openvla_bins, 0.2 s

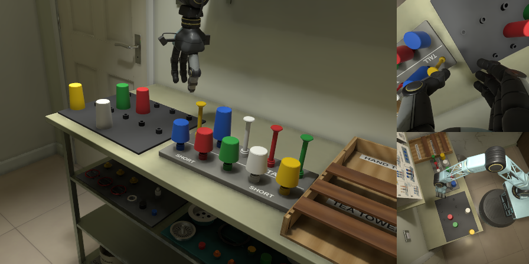R -35 -173 1117, -7 87 49, -32 -48 81, 58, tips 0 -42 176, 30 39 178, 0 39 178, -30 39 178. Camera 540, 6 -90 -44

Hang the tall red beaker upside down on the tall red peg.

100 123 155 128 128 128 97 128 128 128 128 128 128 128 128 128 128 128 128
